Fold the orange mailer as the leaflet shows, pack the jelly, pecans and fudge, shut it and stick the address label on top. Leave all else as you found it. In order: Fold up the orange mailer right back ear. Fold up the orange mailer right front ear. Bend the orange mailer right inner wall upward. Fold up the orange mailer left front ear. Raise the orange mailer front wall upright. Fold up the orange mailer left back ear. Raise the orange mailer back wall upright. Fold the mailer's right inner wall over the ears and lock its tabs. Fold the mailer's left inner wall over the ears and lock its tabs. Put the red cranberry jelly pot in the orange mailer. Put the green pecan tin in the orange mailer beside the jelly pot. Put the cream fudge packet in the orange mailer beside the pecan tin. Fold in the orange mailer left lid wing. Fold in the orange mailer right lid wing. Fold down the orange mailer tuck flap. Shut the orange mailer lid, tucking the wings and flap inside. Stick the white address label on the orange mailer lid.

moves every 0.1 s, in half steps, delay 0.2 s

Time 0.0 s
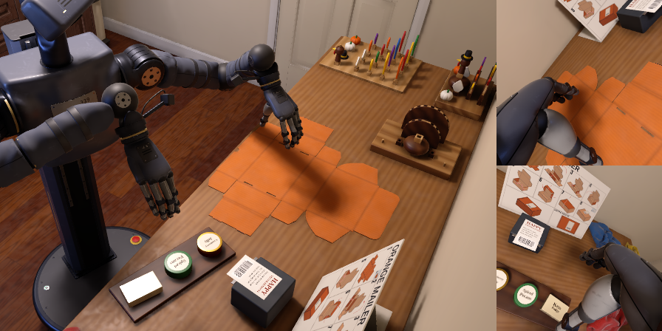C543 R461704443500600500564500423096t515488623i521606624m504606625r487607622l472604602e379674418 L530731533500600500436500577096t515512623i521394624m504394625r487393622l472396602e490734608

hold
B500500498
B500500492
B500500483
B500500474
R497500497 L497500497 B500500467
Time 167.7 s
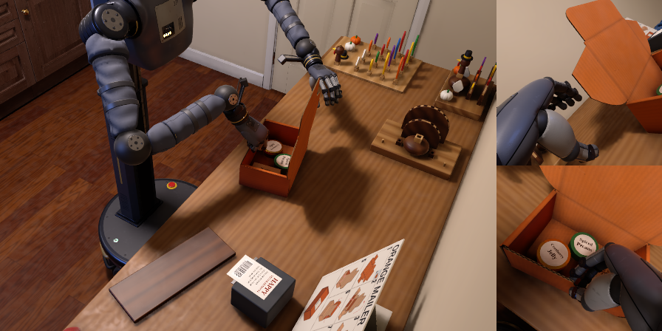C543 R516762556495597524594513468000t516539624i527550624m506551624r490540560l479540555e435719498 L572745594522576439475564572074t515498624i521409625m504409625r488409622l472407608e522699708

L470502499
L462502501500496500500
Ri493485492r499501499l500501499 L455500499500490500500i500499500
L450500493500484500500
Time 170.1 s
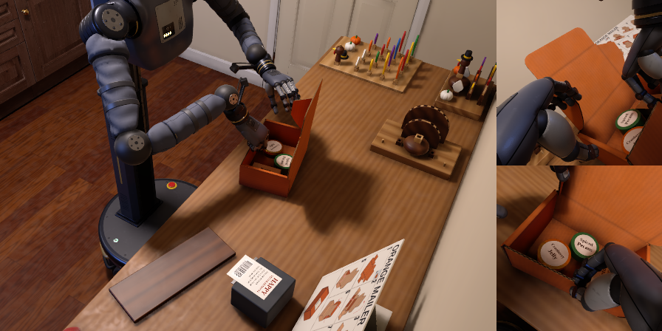C543 R516762556494597524594513468000t515540624i522552624m506552624r490542556l478542551e435719498 L536743581532576444463564567075t515498624i522407626m504409625r488409622l472407608e496730702

hold
Lm500499500
hold
L503502500
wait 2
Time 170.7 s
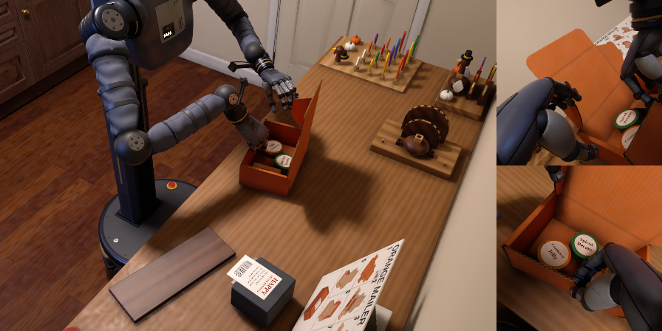C543 R516762556494597524594514468000t515540624i522551624m506552624r490542556l478542551e435719498 L536743581532577444463564567074t515498624i521409626m504409625r488409622l472407608e496730703

Rt504534482i498485492 Lt500498500i500499500m500501500
R500508497t502517493i499493497m499492496 Lt500490500i500508500m500509500r500508500l500507501
R502506496t500499500i500501500m500499500 Lt500487500i500510500m500512500r500511500l500510501
Rt500499500i500502500m500502500 Lt500488500i500510500m500512500r500511500l500514501
R502500496t500498500i500503500m500503500 L499500498t500489500i500510500m500512500r500512500l500513500
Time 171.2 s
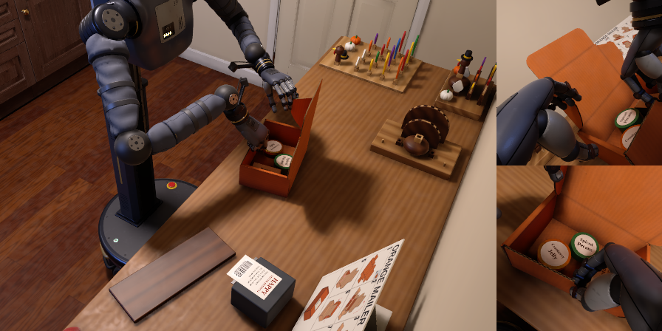C543 R516762556494597524594514468000t515539624i522551624m506552624r490542556l478542551e435719498 L536743581532577444463564567070t515495624i521410626m504411625r488410622l472409608e496729703

R500482497t500498499i500504500m500504500 L489498496501496504500t500491500i500511500m500512500r500512500l500513500
R499460498t500493500i500509501m500510501r500499502l500499501 L478494495503492510500t500491500i500513500m500511500r500512500l500507500
R499452498t500483500i501518501m500518501r500499504l501497503 L467490491510486518500t500491500i500507500m500505500r500506500l500505500
R498450494499498498500t500476500i501524501m500521500r500497505l500498505 L457490486512482524500t500497500i500507500m500504500r500504500l500503500e495532454
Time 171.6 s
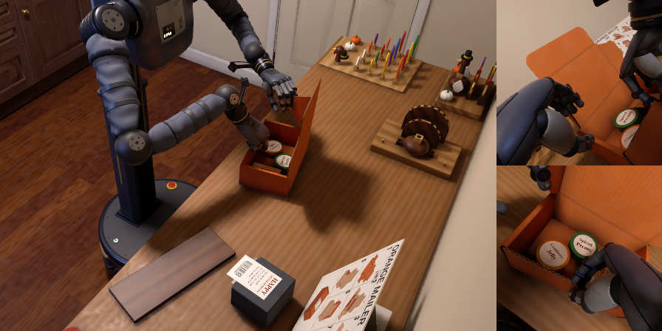C543 R516761555493597524594514468004t515535624i522555624m506555625r490542556l478542551e435719498 L535743581531577445461563567040t515480624i521424626m504427625r488426622l472426609e495730702

R499440477498490488500t500474500i501527500m500523500r500499506l500499503 L456492479512480527500t500497500e492540434
R498434460498482478500t500481500i501520500m500521500l500500502 L461494472513478528500t500498499i500504499
R500454435497476474500m500514500r500501503l501500502 L466500466516478528500t501491498i500505498m500503499
R500484416498474473500t500496500r500500502 L471506459516478528500t500499500i500499500m499500500
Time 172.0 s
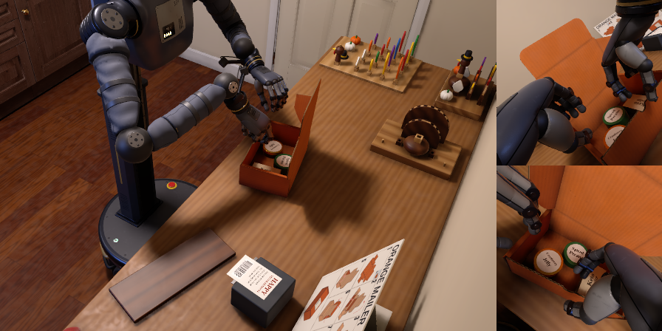C543 R516749553497597523595510471051t515513624i523580626m506578625r490540562l478539556e435714494 L527741579524586455443550565025t515474624i521434626m504434625r488433622l472431609e493737693

R502498407499476474500r500500502 L478512456515478527500m500499500
R502502407499476474500l500500502e419456469 L484516456515478527500i500497501
R504502408498476473500r500500501e431452474 L490522457513478528500e498510408
R504502411497476474500l500500502 L494524458513478528500e521496422
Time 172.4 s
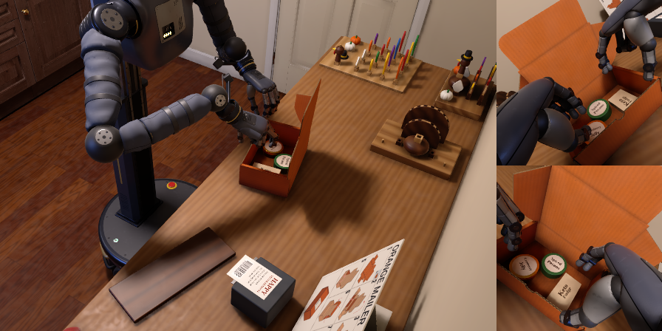C543 R517743536512597522599490489074t515502624i523591625m506591625r490540565l479539557e419706485 L520743570511594467424529558020t515470624i521435625m504435625r488434622l472432609e490746670

R504502421496480477500 L494522465512482524500e532488439
R505502431498482478500 L497520471510484521500e531486453
R504502436499484480500 L499518474510484518500e531486459
R504500436497486481500e485510504 L500514479510486518500e529484463
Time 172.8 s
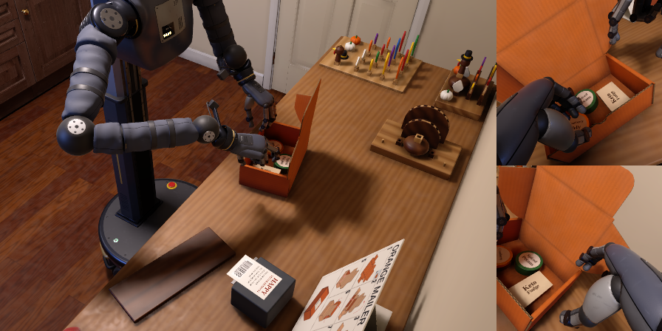C543 R518743517526594523596472507074t515502624i523591625m506591625r490540566l479539560e407696481 L517748562496597477412507546022t515472624i521434626m504434625r488434622l472432609e493746652

R504500439496484483500e487540516 L500512484508486519500e527484470
R505504441497482481500e495556522 L501512486507488518500e525484477
R519504432498480478500e519564526 L501530492505492509500e530486501
R536504428497478474500e552562527 L500548497e521494522
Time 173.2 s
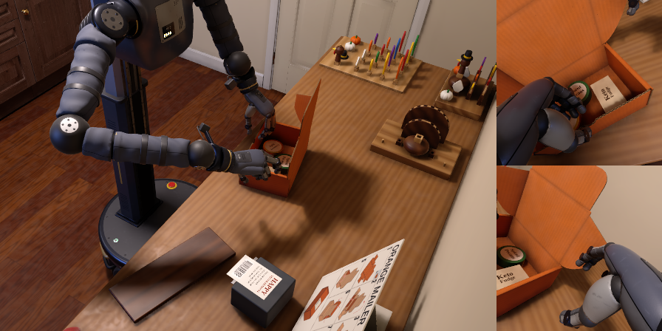C543 R519743502536590525589459519074t515502624i523591625m506591625r490540566l479539560e403698481 L516751557484597483407491535022t515472624i521434626m504434625r488434622l472432609e499743644

R560506450495476473500 L501548502
R576506475497476474500 L501538502
R567504499496480480500 L501520502
R546502514496486485500 L501506502
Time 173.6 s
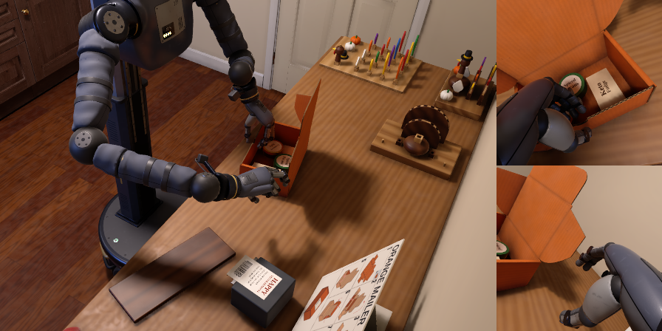C543 R528744489548582531576444533074t515502624i523591625m506591625r490540566l479539560e414711488 L516760556481597485406486532022t515472624i521434626m504434625r488434622l472432609e503742646

R522500513498494491500
hold
hold
hold
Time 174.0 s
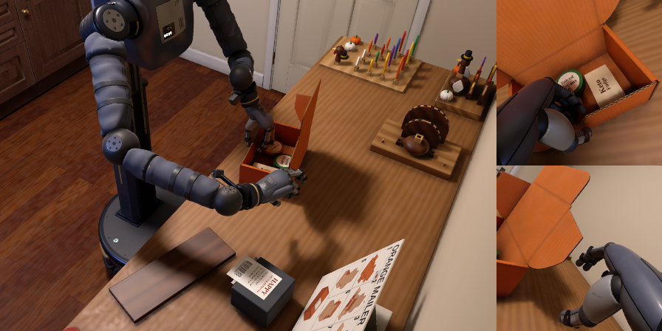C543 R539744490554577535564436542074t515502624i523591625m506591625r490540566l479539560e429715493 L517762556480597485406486532022t515472624i521434626m504434625r488434622l472432609e502742647

hold
hold
R500500500 L498498501
hold
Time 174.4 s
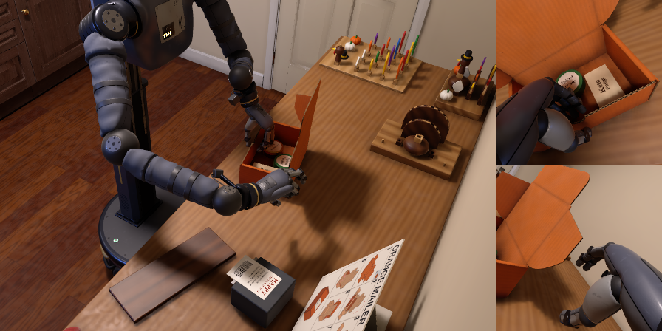C543 R539744490554577535564436542074t515502624i523591625m506591625r490540566l479539560e428715493 L516762556481597485406486532022t515472624i521434626m504434625r488434622l472432609e502742647

hold
hold
Lt500495500i500506500m500505500r500506500l500505500
hold
Li500506500m500505500r500506500l501505500
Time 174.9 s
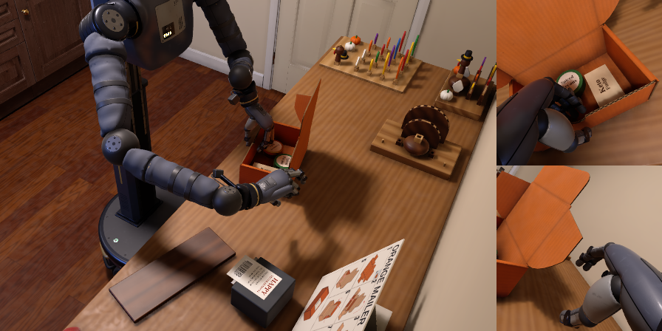C543 R539744490554577535564436542074t515502624i523591625m506591625r490540566l479539560e428715493 L516762556481597485406486532022t515472624i521434626m504434625r488434622l472432609e502742647

Lt500496500i500506500m500505500r500506500l501505500
Lt500496500i500506500m500505500r500506500l500505500
Lt500496500i500507500m500505500r500506499l500505500
Lt500496500i500506499m500505500r500506499l500505500
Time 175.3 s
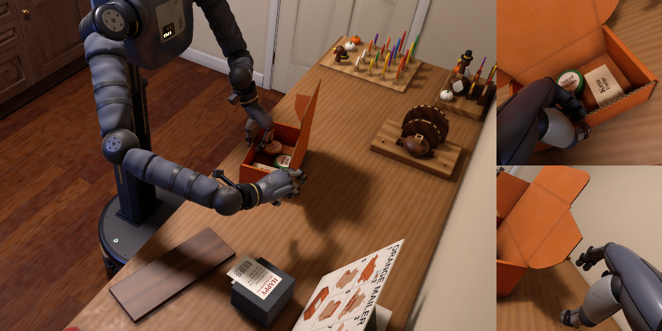C543 R539744490554577535564436542074t515502624i523591625m506591625r490540566l479539560e429715493 L516762556481597485406486532011t515466624i521441626m504440625r488441622l473438609e502742647

Lt500499500m500505500l500505500
Lt500494498i500505498m500501499r500506500l500508500
Lt502480491i499512495m500504497r500502499
R498500501 L498502501t504467483i498518491m501507495r501505498
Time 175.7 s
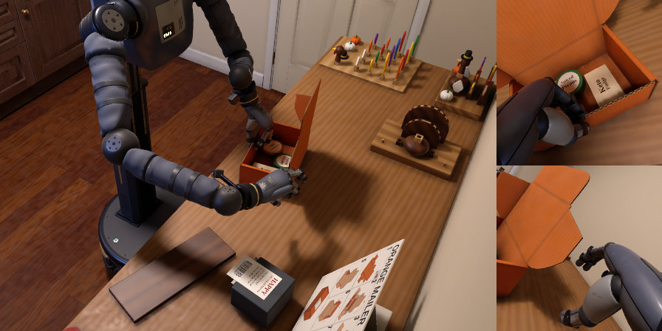C543 R539744490554577535564436542074t515502624i523591625m506591625r490540566l479539560e429715493 L516762556481597485406486532001t515464625i521448626m504446626r488447622l472444609e502742647

R497500503 L498508501t505463480i498520490m501508496r501506497
R494500508 L500512500t505465481r501506497l501502499
R492500512 L500516500
R489500515 Lm500506497l501502499
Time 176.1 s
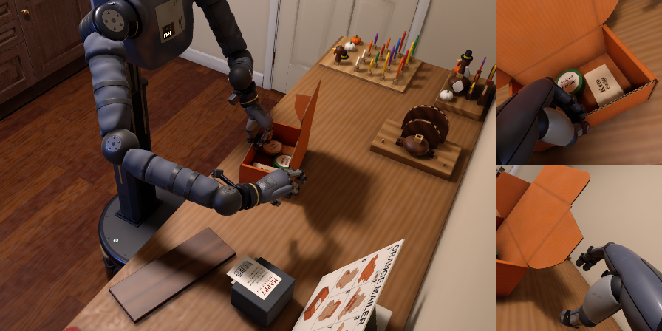C543 R538744490554577535564436542074t515502624i523591625m506591625r490540566l479539560e428715493 L516762556481597485406487532000t515461624i522450625m505448624r488449622l472450609e502742647

R484502516 Lr501504498
R477502516500502500500
R471502519500504500500
R465502524500508500500e440498490 L498516501
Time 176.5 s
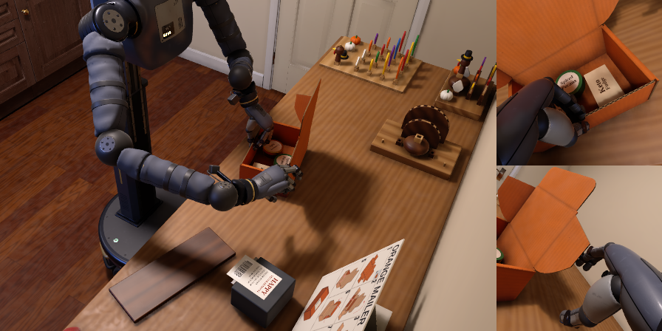C543 R536744494554577535564436542074t515502624i523591625m506591625r490540566l479539560e424716492 L516762556481597484406487533000t515462624i521450625m505449623r488449621l472450609e502742647

R465500532500516500500i501501500
R465500540500520500500
R468500545500522500500
R475500547500522500500i502502500 L498516501
